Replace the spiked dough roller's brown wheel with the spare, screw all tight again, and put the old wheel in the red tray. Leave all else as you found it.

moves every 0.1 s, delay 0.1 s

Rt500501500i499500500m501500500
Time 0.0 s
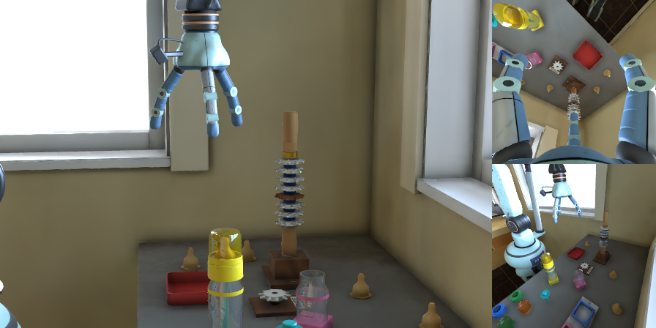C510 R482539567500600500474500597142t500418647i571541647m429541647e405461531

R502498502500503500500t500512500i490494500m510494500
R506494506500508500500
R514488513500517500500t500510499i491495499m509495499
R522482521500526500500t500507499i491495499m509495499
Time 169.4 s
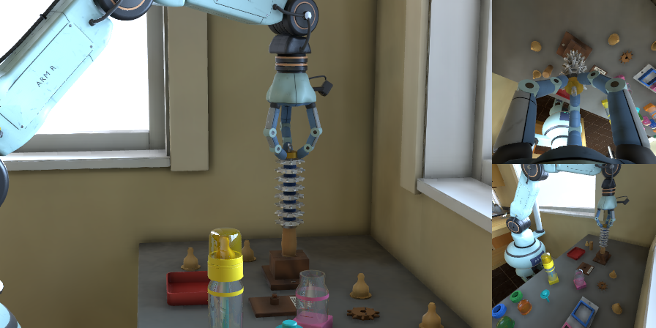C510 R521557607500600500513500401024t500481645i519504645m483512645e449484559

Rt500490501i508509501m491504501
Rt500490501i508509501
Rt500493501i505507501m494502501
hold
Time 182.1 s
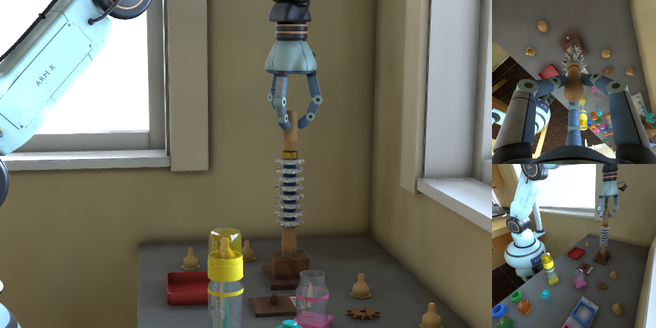C510 R521542607500600499546500411025t500479645i518510646m483509646e449484560

R500501500500557500500
R500501500500558500500
R501500500500553500500
R501500500500535500500
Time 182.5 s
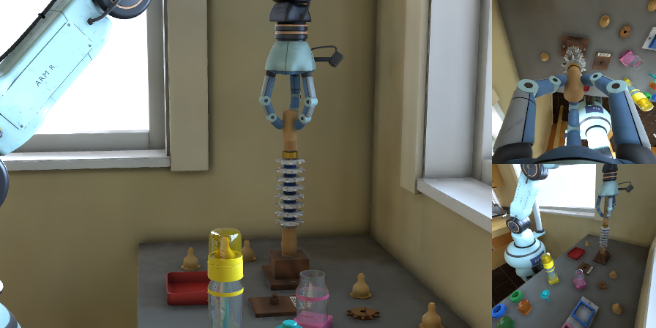C510 R520542607499600500463500407025t500479646i518510646m483509646e449484559

hold
hold
hold
Rt500505498i494496497m506496497
R500501500500496500500t500499500i499500500m501500500
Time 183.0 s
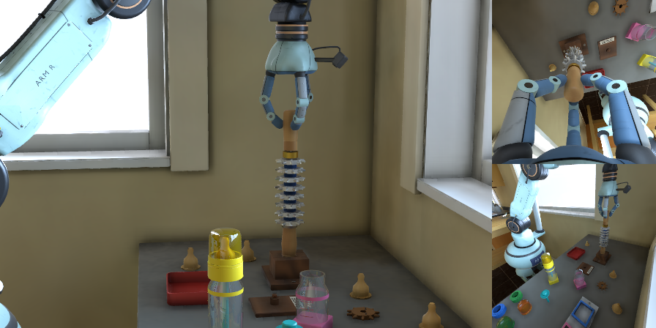C510 R521542607500600500437500423025t500479646i518510646m483509646e449484559

R500501500500476500500t500498500i502501500m498501500
R500500500500455500500t500496500i504502500m497502500
R500500500500444500500m497502500
R500500500500442500500
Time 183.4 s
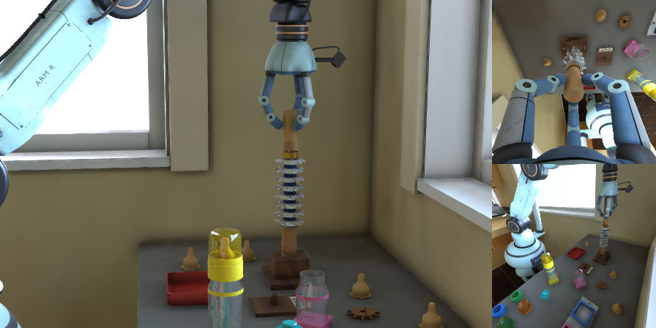C510 R521542607499600500467500406030t500476646i520511646m481510646e449484559

R500500500500442500500t500501500i502501500m497502500
R500500500500442500500t500499500
R500500500500441500500t500499501i502501500m498502500
R500499501500441500500t500498501
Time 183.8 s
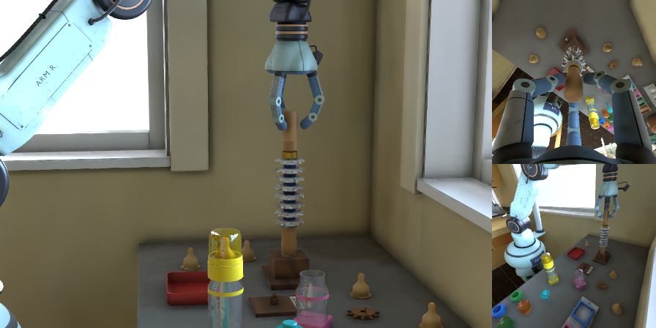C510 R521542607500600499550500413035t500475646i522513646m477512647e449484560

R500499501500443500500
R500500500500442500500
R500500500500443500500
R500500500500443500500
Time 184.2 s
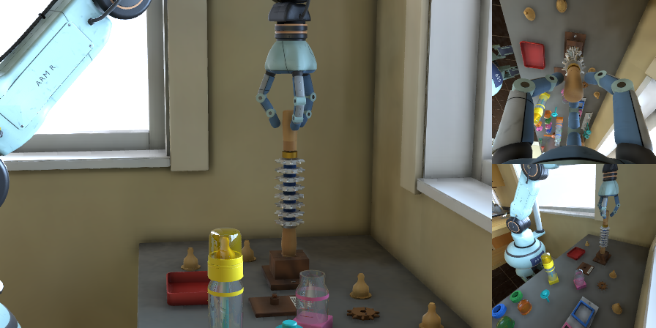C510 R521542607500600499599500483038t500473647i524513646m476513647e449484560

R500500500500442500500
R500500500500442500500
R500499500500443500500
R500499500500443500500
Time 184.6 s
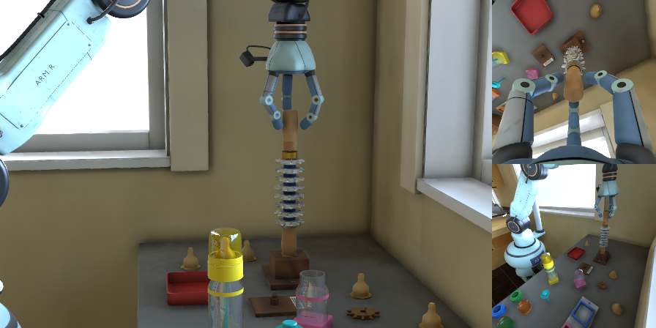C510 R521542607501600500576500565038t500473647i524514646m476513647e448483559

R500500500500442500500
R500500500500442500500
R500500500500442500500
R500500500500443500500
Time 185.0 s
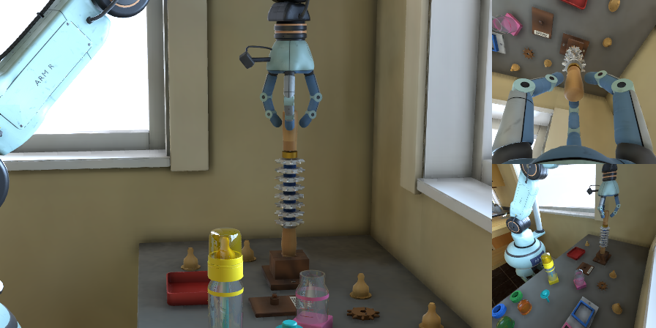C510 R521542607501600500500500600038t500473647i524514646m476513647e448483559

R500500500500442500500
R500500500500442500500
R500500500500441500500
R500500500500443500500
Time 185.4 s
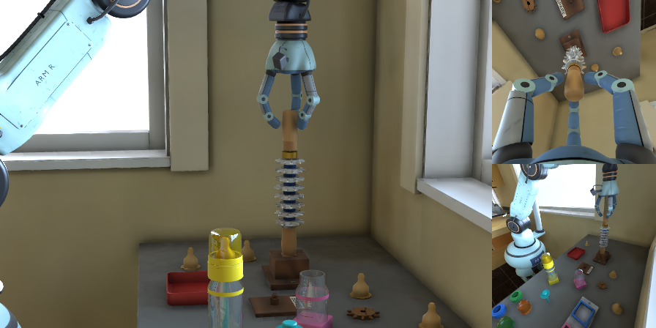C510 R521542607500600501424500564038t500473647i524514646m476513647e449483559

R500499500500442499500
R500499500500447499500
R500500499500466500500
hold
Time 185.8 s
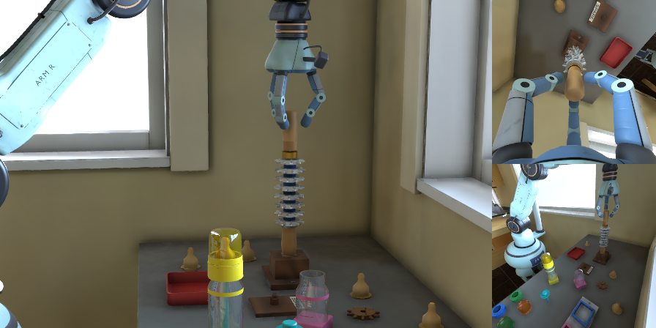C510 R521542607500600501401500486038t500473647i524514646m476513647e449484559

R500500500500498500500
hold
hold
R500500500500501500500t500505500i496498500m505498500
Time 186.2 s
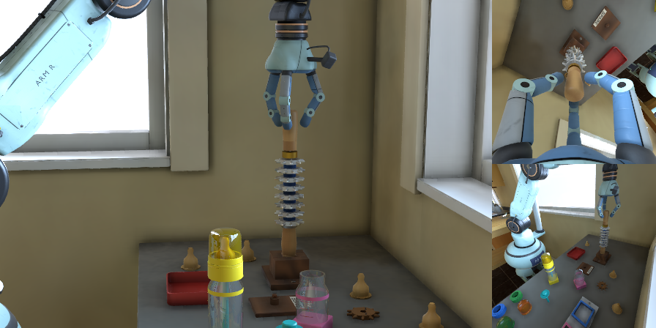C510 R521542607500600500403500475038t500473647i524514646m476513647e449484559

hold
Rt500505500m504497500
Rt500505500i496498500m504497500
R500500500500501500500t500505500m504497500
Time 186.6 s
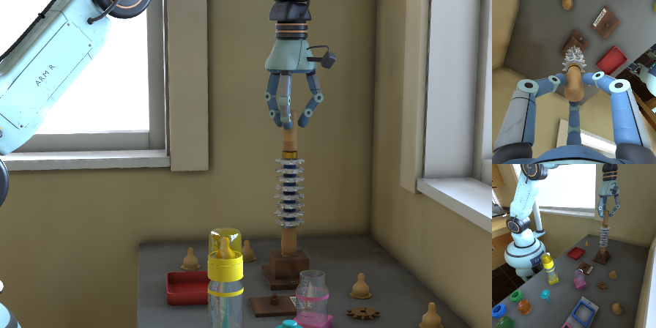C510 R521542607500600500403500476030t500478647i521512646m480512647e449484559

R500500500500505500500t500500499i496498501m501500500
R500500500500524500500t500503499i497498499m504497498
R500501500500544500500t500508497i492496496m509494495
R500501500500555500500t500510497i491496495m511492495
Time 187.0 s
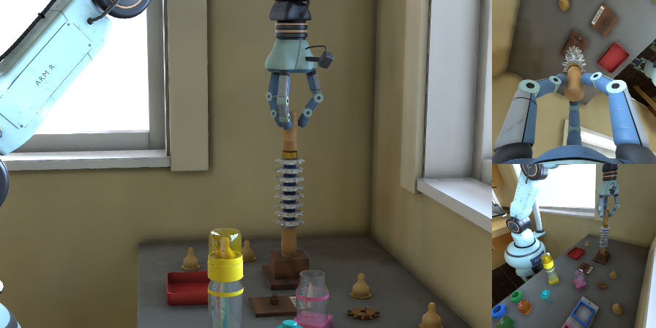C510 R521542607500600501400500491027t500479647i519510647m482512647e449484559

R500500500500557500500t500510496i489495495m511492494
R500500500500557500500i488495494m512490493
R500500500500558500500t500511495i487494493m513489492
R500500500500558501500
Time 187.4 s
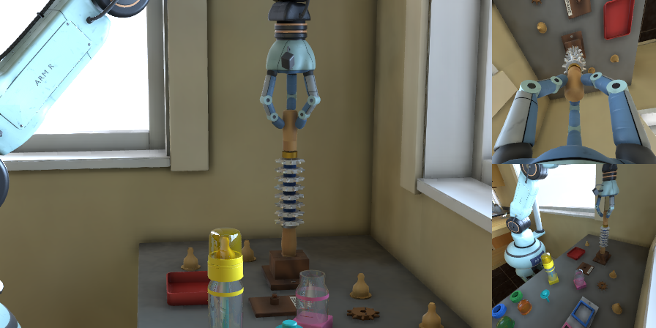C510 R521542607501600501427500568025t500481647i518510646m483511647e448483559

R500500500500558501500m513490493
R500500500500559500500i487494494
R500500500500558500500
R500500500500557500500
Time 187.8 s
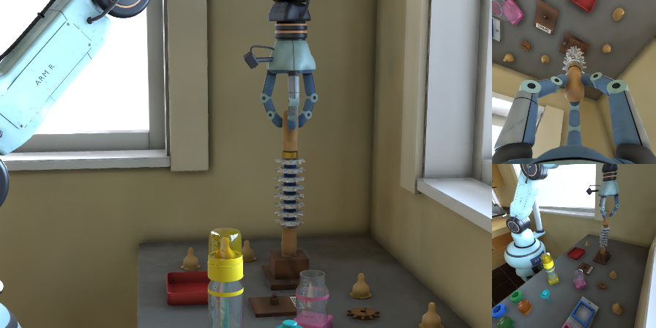C510 R521542607501600500506500600024t500481647i518510646m483511646e448483559

R500500500500558500500
R500500500500558500500
R500500500500558500500
R500500500500557500500i486495494m512489493
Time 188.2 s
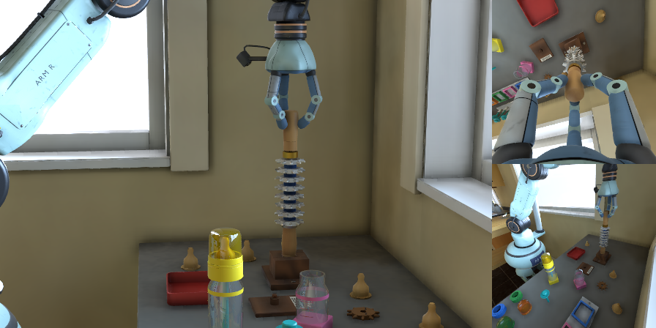C510 R521542607501600499580500560024t500481647i518510646m483511646e448483559

R500500500500558500500
R500500500500558500500
R500500500500558500500
R500500500500558500500
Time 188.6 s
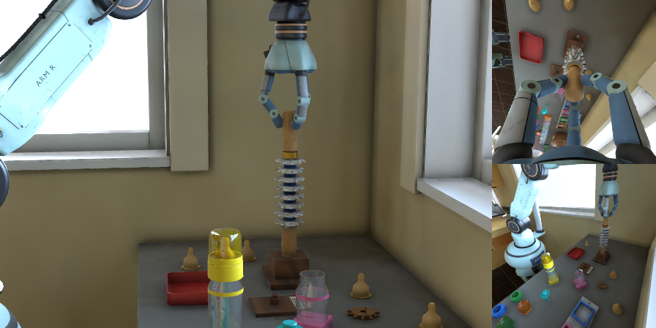C510 R521542607500600499598500479024t500481647i518510646m482511646e449484560

R500500500500557500500
R500500500500558499500
R500500500500558499500
R500500500500557500500
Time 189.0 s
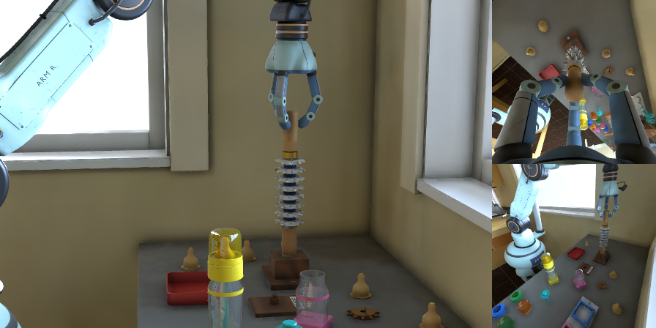C510 R521542607499600499546500411024t500481647i518511646m482511646e449484560

R500500500500558500500
R500500500500558500500
R500500499500553500500
R500500499500534500500
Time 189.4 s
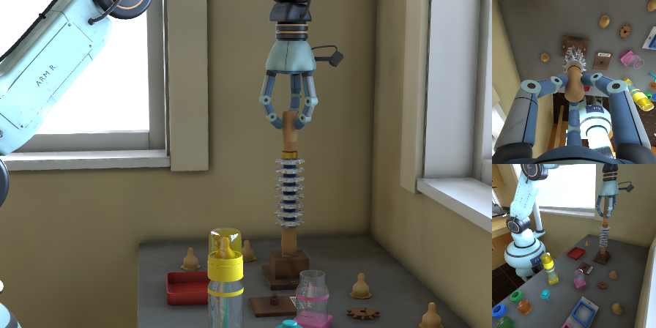C510 R521542607499600500463500407024t500481647i518511646m482511646e449484559

R500500500500512500500
hold
hold
Rt500505498i493497497m506494497
R500500500499496500500t500499500i500499500m501500500
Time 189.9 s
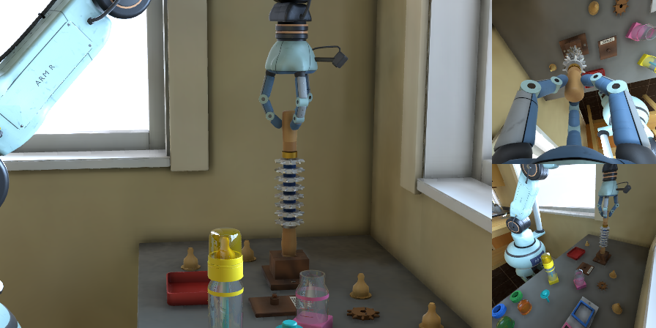C510 R521542607500600501437500423024t500481647i517511646m482511647e449484559

R500500500499476500500t500498500i502501500m498501500
R500500500500455500500t500496500i504502500m497502500
R500500500500444500500t500494500i506503500m495503500
R500500500500442500500t500494500
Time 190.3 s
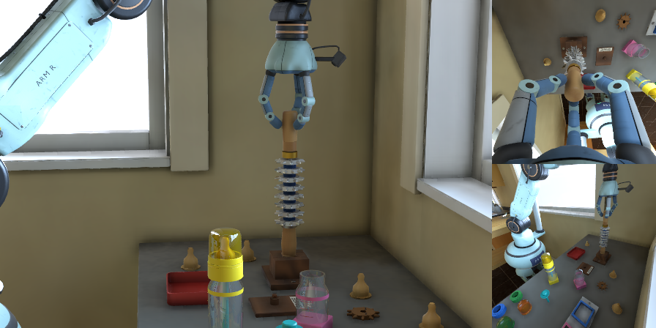C510 R521542607499600500467500406030t500478647i520512646m480512647e449484559

R500500500500442500500t500497500i502501500m498501500
R500500500500442500500
R500500500500441500500
R500500500500442500500
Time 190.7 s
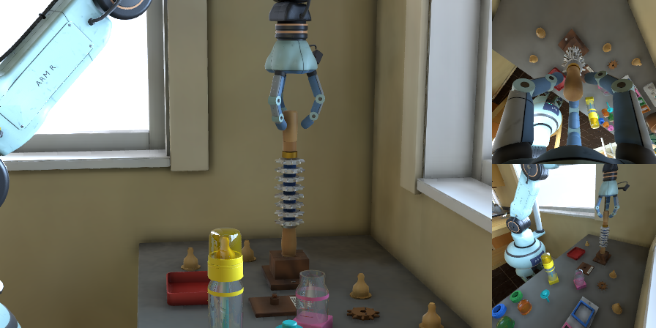C510 R521542607500600499550499414039t500472647i524514646m476514647e449484560

R500500500500443500500
R500500500500442501500
R500500500500442501500
R500500500500441500500
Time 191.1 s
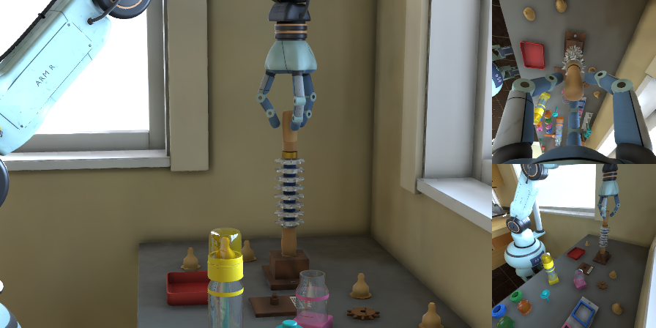C510 R521542607500600499598500482039t500472647i524514646m476514647e449484560

R500500500501441500500
R500500500500443500500
R500500500500442500500
R500500500500442500500
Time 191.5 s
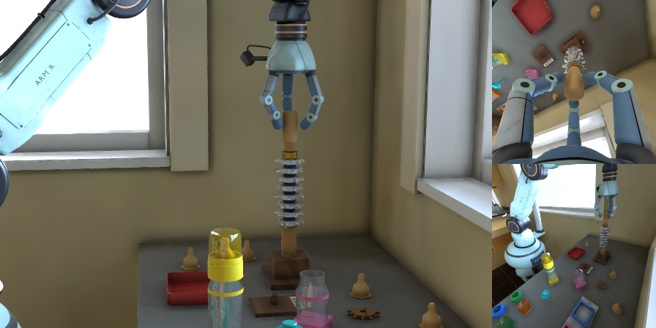C510 R521542607501600500577500564039t500472647i524514646m476514647e448484559

R500500500500441500500
R500500500500443500500
R500500500500443500500
R500500500500442500500
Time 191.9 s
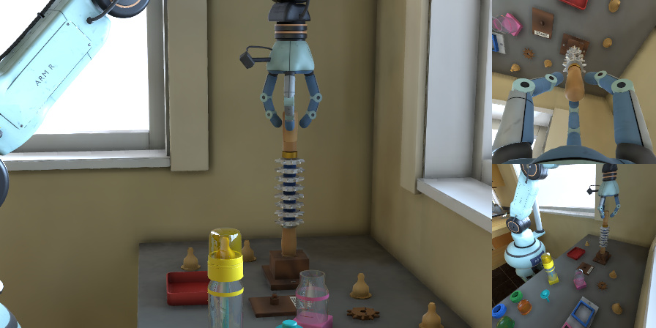C510 R521542607500600500500500600039t500472647i524514646m476514647e448483559

R500500500500442500500
R500500500500442500500
R500500500500442500500
R500500500500442500500
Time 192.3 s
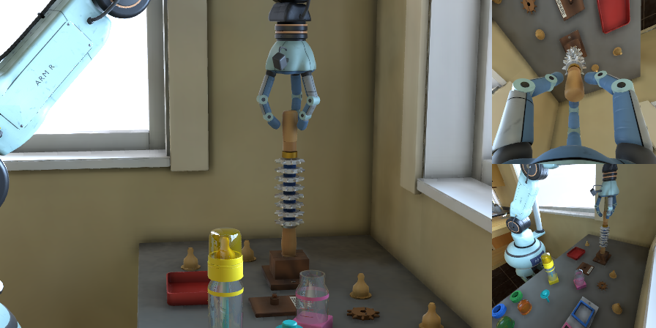C510 R521542607500600500424500565039t500472647i524514646m476514647e449484559

R500500500500442500500
R500500500501446500500
R500500500501466500500
hold
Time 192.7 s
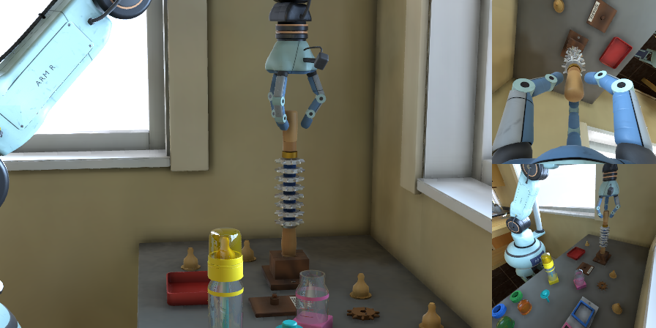C510 R521542607499600501401499486039t500472647i524514646m476514647e449484559

hold
hold
Rt500506500i496498501m505497500
hold
Rt500506500i496497500m505497500
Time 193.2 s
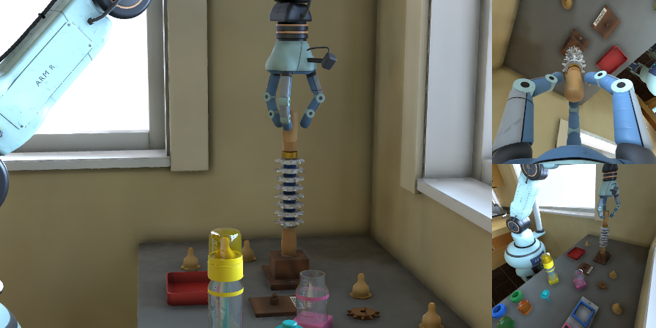C510 R521542607499600501403500476037t500474647i523513647m477513647e449484559

Rt500506500i495497500m505497500
Rt500506500i495497500m501499500
R500500500500505500500t500502499i498499499m503498499
R500500500500524500500t500505497i493496496m509495496
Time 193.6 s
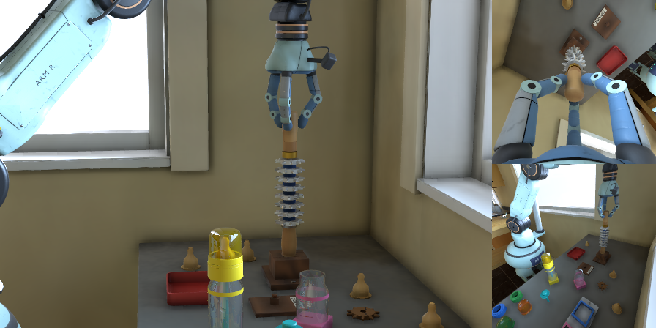C510 R521542607499600501403500476027t500480648i519511648m481511648e449484559

R500501500499545500500t500509495i488493493m514492493
R500500500499554500500t500509496i489494495m511493494
R500500500500556500500t500509496i488494494m511492494
R500500500500558500500t500510496i487494494m512491494
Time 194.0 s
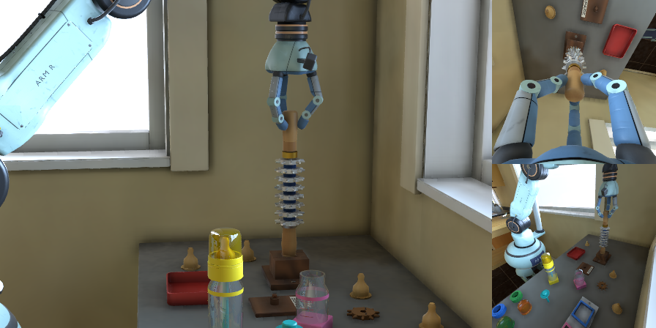C510 R521542607500600500405500531025t500480647i519510647m483511647e449484559

R500499500500558500500t500511495i485493493m513490493
R500499500500557500500
R500500500500558500500
R500500500500559500500
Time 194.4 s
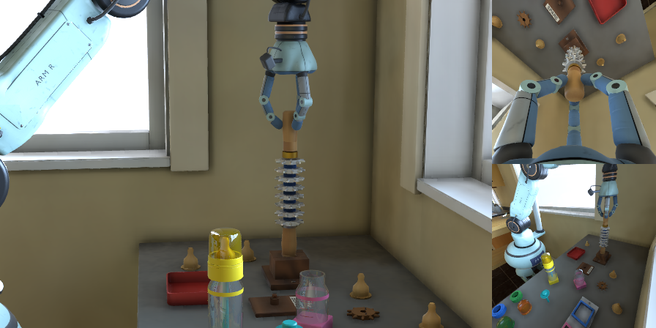C510 R521542607501600500462500592025t500480647i518510647m483511647e448483559

R500499500500558500500
R500499500500558500500
R500500500500558500500
R500500500500558500500
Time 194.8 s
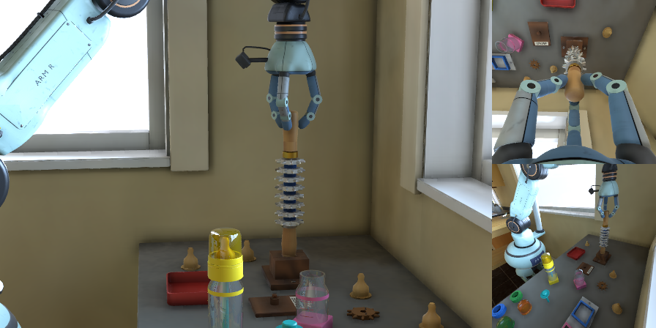C510 R521542607501600500546500589025t500480647i518510647m483511647e448483559

R500500500500557500500
R500500500500558500500
R500499500500558500500
R500499500500559500500
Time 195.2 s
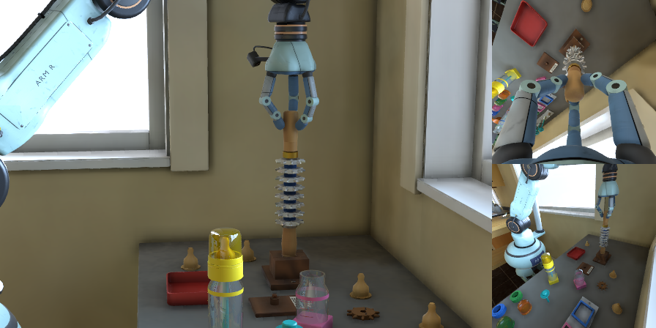C510 R521542607501600499597500522025t500480647i518510647m483511647e449484560

R500500500500558500500
R500500500500559500500
R500500500500557500500
R500500499500558500500
